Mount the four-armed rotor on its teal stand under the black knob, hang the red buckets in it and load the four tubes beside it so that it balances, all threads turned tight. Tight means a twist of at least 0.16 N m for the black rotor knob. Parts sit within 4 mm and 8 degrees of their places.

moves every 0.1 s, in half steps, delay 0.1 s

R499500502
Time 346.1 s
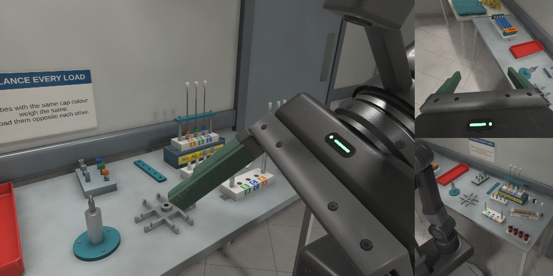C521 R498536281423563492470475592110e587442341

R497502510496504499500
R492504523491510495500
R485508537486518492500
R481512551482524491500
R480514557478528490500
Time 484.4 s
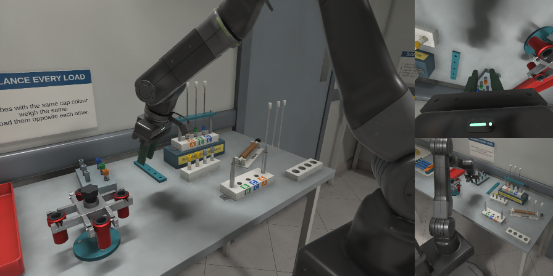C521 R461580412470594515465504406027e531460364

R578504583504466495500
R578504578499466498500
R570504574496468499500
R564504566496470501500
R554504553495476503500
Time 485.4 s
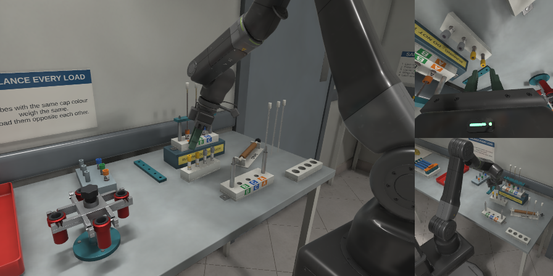C521 R489582442466594497509500400027e544461387

R501498498
hold
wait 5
R494518498
R488538497
R488550497
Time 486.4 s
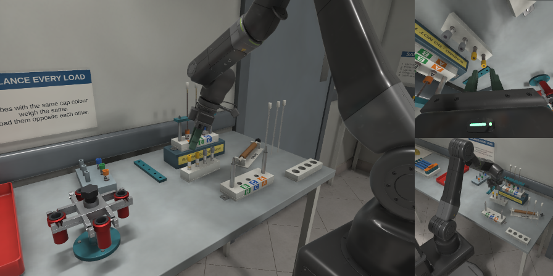C521 R488584442467594497509500400027e543462388

R494546498
R499534498
R501522498
R502510499
R502502501
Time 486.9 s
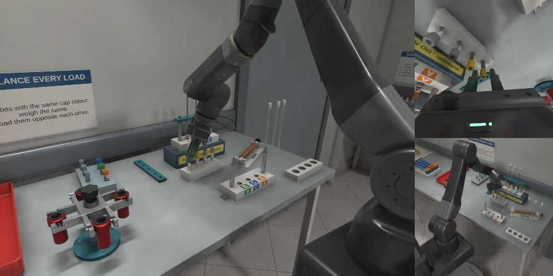C521 R486595442467594497509500400027e537468392

hold
R501498498500500500482
hold
hold
hold
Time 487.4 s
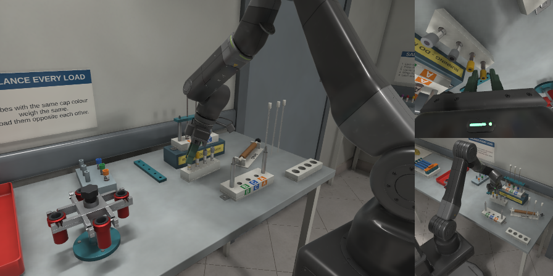C521 R486595442467594497509500400027e537468392

hold
hold
hold
R502498501500500500495
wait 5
R502476499
R501450496
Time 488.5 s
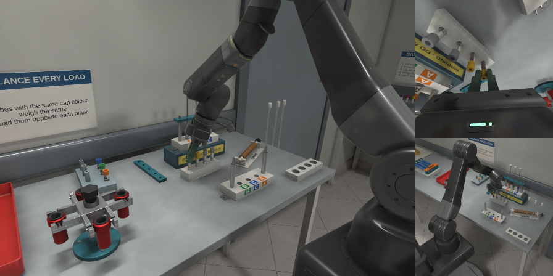C521 R486595442467594497509500400014e538467391

R497424489
R491412479
R478420452
R464440428
R456462413
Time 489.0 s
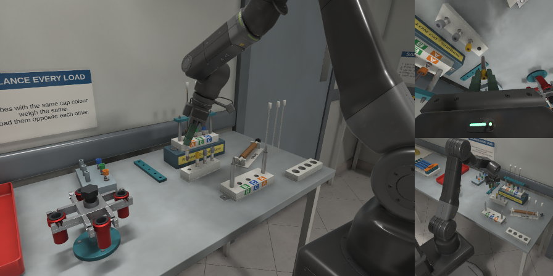C521 R483575434467594497509500400014e545457378

R455476408
R454486406
R455488404
R455488404
R454486406
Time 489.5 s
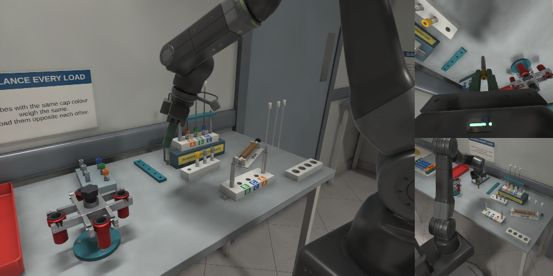C521 R471570412467594497509500400014e544454367

R455488404498498501500
R456488406
R459488416
R465490426
R472492438
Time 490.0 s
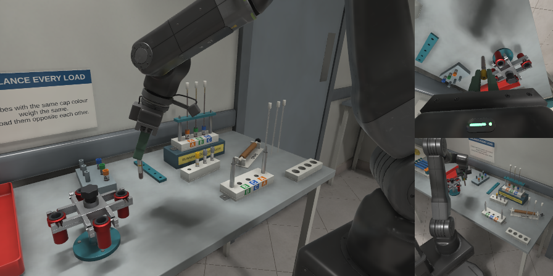C521 R459567387467594497510500400014e542453356

R477492450
R485494465
R491496479
R496498491
R501498496
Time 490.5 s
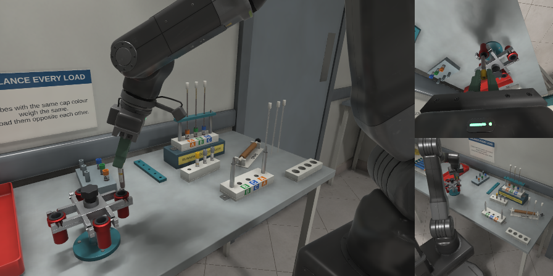C521 R453566375467594497510500400014e540453350

hold
hold
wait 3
R502510501
R504524501
R504532501
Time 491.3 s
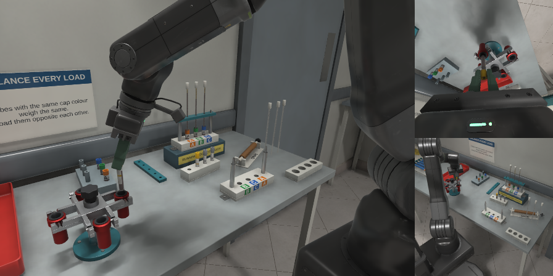C521 R453568375467594496510500400014e540453350

R502532501
R502534501
R502534501
R502532501
R502530499
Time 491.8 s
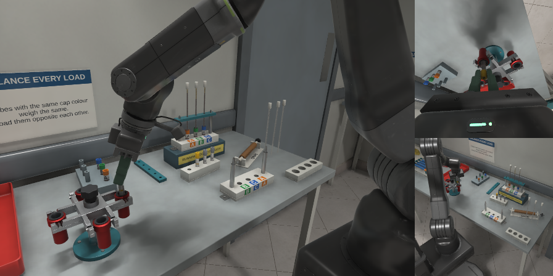C521 R453578375467594496510500401014e533457352

R502522499
R502514499
R502508501
R502502501
hold
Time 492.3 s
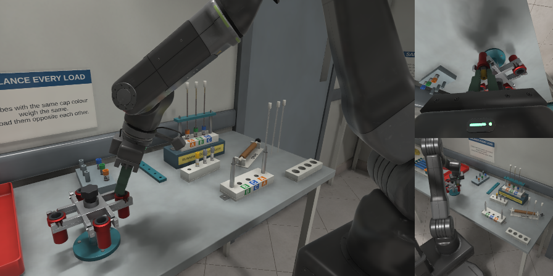C521 R453582375467594496510500400014e531459352

hold
hold
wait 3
R502498499500500500513
hold
R502498501
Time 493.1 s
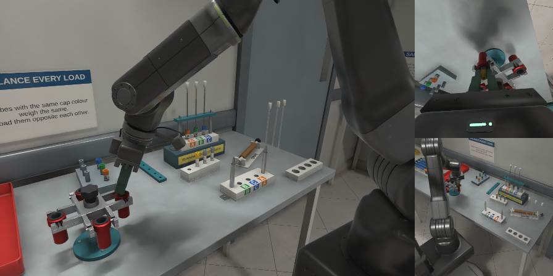C521 R453582375467594496510500400014e531459352

hold
hold
hold
hold
hold
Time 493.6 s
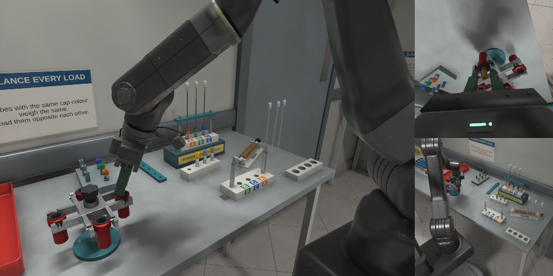C521 R453582375467594496510500400027e531459352

hold
hold
R502474499
R505450504500504500500
R515446521500514500500
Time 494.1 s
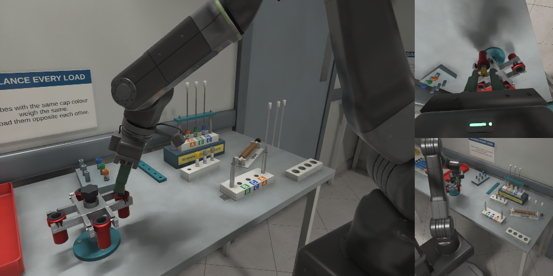C521 R453577375467594497509500400027e534456351

R523458542501526498500
R530480554499534498500
R533500559499538498500
R535508560500538500500
R535508560500538500500
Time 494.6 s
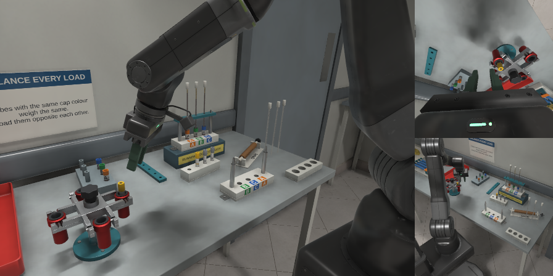C521 R460573389469595506479499402027e539454355

R535508560499538502500
R535510560498538501500
R535510560498538501500
R533508559497538503500
R534508557495538503500
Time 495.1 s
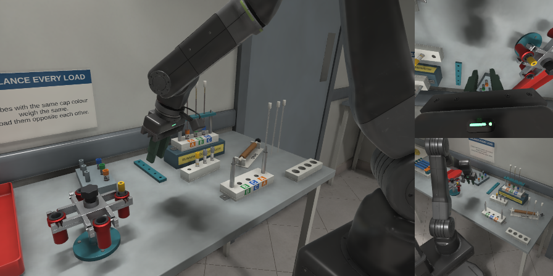C521 R468575404471595514449497414027e540454359

R536510558493538502500
R536510558495538503500
R536508558496538501500
R536508558498538499500
R536508558499538498500
